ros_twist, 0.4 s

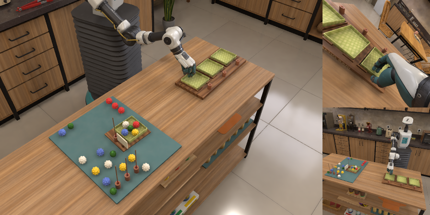R 693 -266 47, 0 0 -100, 99 -12 0, 16, tips 15 31 125, 23 62 125, 7 62 125, -10 40 62, -22 39 55. Base. Camera 1173 -1496 1095, -33 63 -71, 89 46 0

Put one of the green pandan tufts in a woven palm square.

twist: {linear: {x: 0.000, y: -0.001, z: 0.082}, angular: {x: 0.00, y: 0.00, z: 0.00}}
gripper: {position: 0.016}
thumb: {thumb_x: 0.000, thumb_y: 0.000, thumb_z: 0.000}
index: {index_x: 0.000, index_y: 0.000, index_z: 0.000}
middle: {middle_x: 0.000, middle_y: 0.000, middle_z: 0.000}
ring: {ring_x: 0.000, ring_y: 0.000, ring_z: 0.004}
little: {little_x: 0.002, little_y: 0.000, little_z: 0.004}
cmd_vel: {linear: {x: 0.000, y: 0.000}, angular: {z: 0.000}}
